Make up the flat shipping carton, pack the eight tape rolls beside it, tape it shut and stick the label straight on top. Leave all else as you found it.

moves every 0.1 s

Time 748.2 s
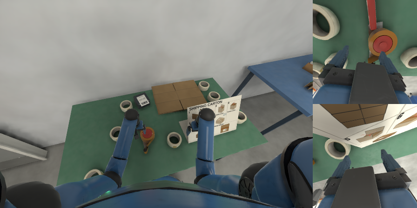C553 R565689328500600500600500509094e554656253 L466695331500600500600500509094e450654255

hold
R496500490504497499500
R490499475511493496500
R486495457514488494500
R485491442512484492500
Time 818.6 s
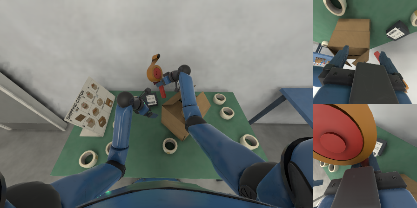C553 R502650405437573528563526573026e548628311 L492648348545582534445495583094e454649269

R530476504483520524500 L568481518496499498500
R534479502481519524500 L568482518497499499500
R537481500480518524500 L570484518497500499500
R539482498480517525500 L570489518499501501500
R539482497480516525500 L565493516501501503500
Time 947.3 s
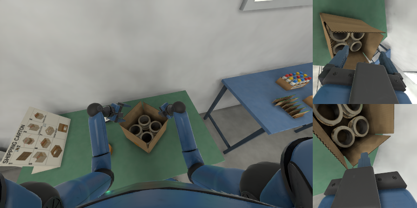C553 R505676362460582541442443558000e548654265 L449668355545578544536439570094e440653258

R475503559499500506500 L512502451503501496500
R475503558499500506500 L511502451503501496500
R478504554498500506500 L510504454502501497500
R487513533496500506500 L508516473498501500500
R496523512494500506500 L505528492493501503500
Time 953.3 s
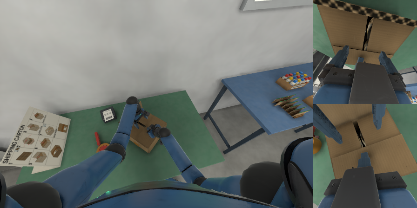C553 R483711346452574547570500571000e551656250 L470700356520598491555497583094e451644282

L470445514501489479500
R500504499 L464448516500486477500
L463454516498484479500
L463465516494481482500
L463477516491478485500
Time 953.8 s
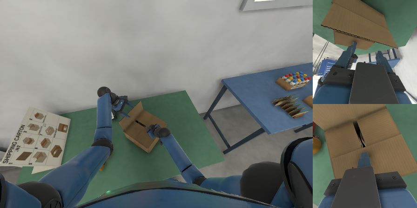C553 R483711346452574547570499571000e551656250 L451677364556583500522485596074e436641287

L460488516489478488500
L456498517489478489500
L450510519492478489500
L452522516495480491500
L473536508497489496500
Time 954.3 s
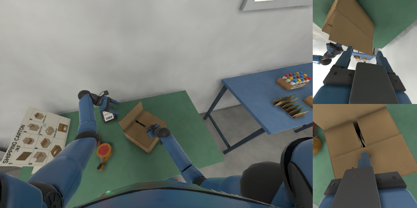C553 R483711346452574547570499571000e551656250 L427681373570571513482500598074e421632293

L500540498
L523523485
L534506477501500501500
L533498477
L528499480
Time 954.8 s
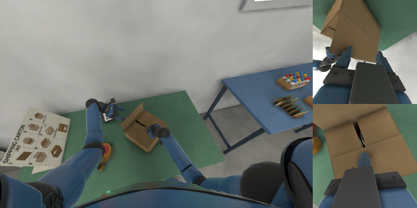C553 R483711346452574547570500571000e550656250 L440689364569571513481500598074e427641283

L526504482
L526508482
L525512483
L523515485
L521517486
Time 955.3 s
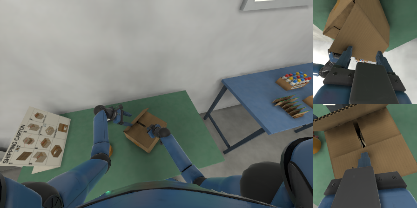C553 R483711346452574547570499571000e551656250 L453695355569571513482499598074e435648272

L518520488
L516522490
L514524491
L511527493
L513525489500500497500
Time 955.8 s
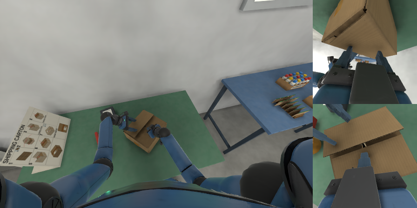C553 R483711346452574547570499571000e551656250 L459706351569571513482500598074e438650267

L525516474501500489500
R503499497 L531509465502499485500
R512481491 L520508477502499490500
R523465484 L506509492
R530462479 L501508498
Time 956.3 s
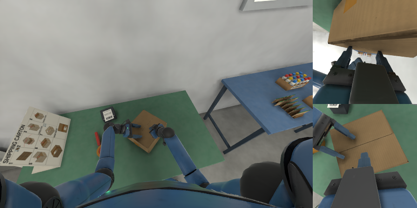C553 R488703342452574547570500571000e554656245 L469711341580558516481499598074e441654258

R529470481
R517485490
R505497498
hold
hold
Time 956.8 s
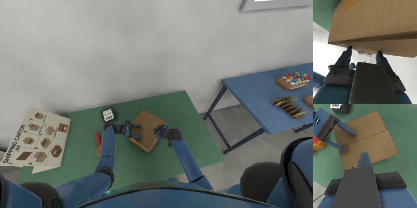C553 R496695337452574547570500572000e557655237 L469711341580558516481500598074e441654258

R500500501
hold
R501500502
hold
hold
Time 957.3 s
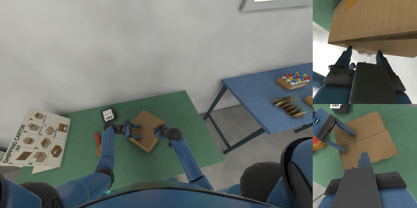C553 R496695337452574547570500572000e557656238 L469711341580558516481500598074e440654258

R489480508507495496540 L500496500
R480462513513491492540 L500484500
R485472509510494494540 L500475501
R495491503504498498540 L499470500
R500499500501500500540 L500457500
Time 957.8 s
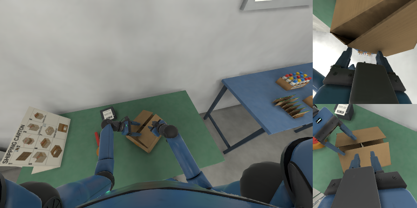C553 R491684340454571553563484576041e556656240 L469698340579559516481500598074e442654254

R501500499500500500531 L499448499499500501500
L488457499496495505500
L478472499493490508500
L483487499494492506500
L494496500
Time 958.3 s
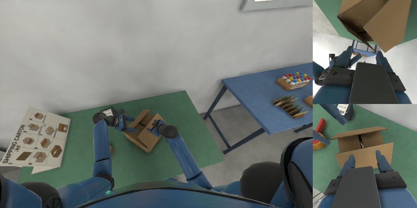C553 R491684340454571553563485576065e556656241 L463682339572567519470506595074e441655252

hold
hold
R501500500 L500500500
hold
hold
R500500499
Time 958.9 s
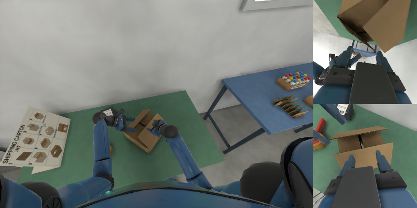C553 R491684340454571553563485576065e556656240 L463682339572567518471506595074e441654252

hold
hold
hold
B499502501
B498508505
B495517510
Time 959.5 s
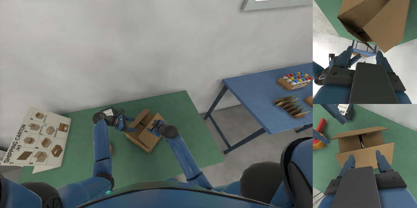C553 R491684340454571552563485576065e555656240 L462682339572567518471506595074e440654252

B492526514
B490534518
B488539522
B487542524
B486543525
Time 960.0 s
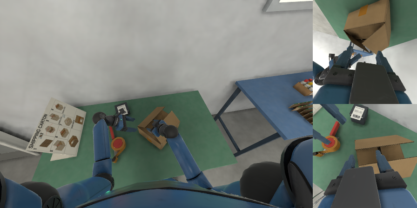C553 R491684340454571552563485576065e554656240 L463682339572567518471506595074e439654251

B486543525
B487540523
B490535520
B492528517
B494521512
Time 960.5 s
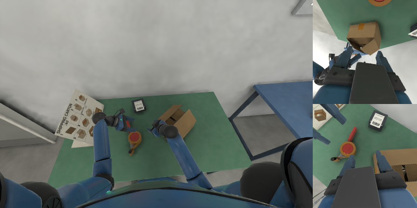C553 R491684340454572553563484576065e558656241 L463682340572567519471505595074e443655253

B496512507
hold
hold
hold
hold
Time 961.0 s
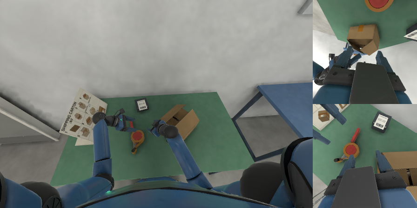C553 R490684340454571553563485576065e555656240 L462682339572567518471506595074e440654252

hold
hold
hold
hold
hold
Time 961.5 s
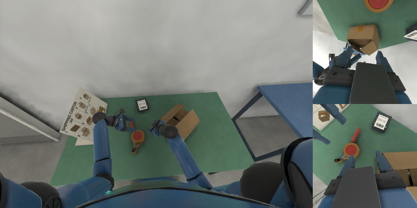C553 R491684340454571553563484576065e557656240 L463682339572567518471506595074e442654253

hold
R500502500 L500502500
R499507500e500508500 L499508500e500508500
R499514499e500516500 L499514500e500516500
R500519500e500520500 L500519500e500520500
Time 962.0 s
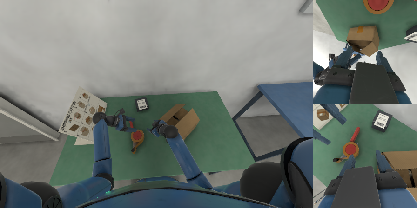C553 R491684340454571552563485576065e556656240 L463682339572567518470506595074e442654253

R500523500e500520500 L500523500e500520499
R501525500e500520499 L501525500e500520499
R501522500e500520499 L501522500e500520500
R500519500e500520500 L500519499e500520500
R499519500e500520500 L499519499e500520500
